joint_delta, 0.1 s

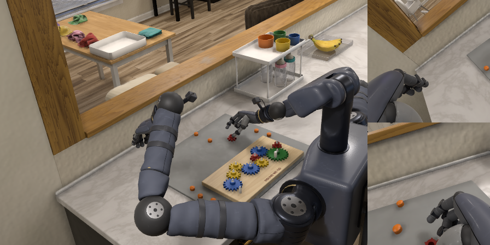R joints 67 78 -87 99 -146 16 -64, 612 -379 55, 47 62 -63, 81 -59 3, 33, tips 15 13 124, 15 80 125, 7 43 75, -10 40 66, -21 40 59. L joints 103 43 -68 104 77 -95 51, 540 159 320, 0 0 -100, -99 13 0, 96, tips 15 12 123, 21 -106 124, 4 -106 125, -13 -107 122, -28 -104 102. Torso joints 722. Base. Camera -274 998 1109, 55 -66 -52, -80 -59 -10

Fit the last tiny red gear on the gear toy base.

R522507491510536509470501t500500500i500500500m500500499r500500499l500500500 B500500500
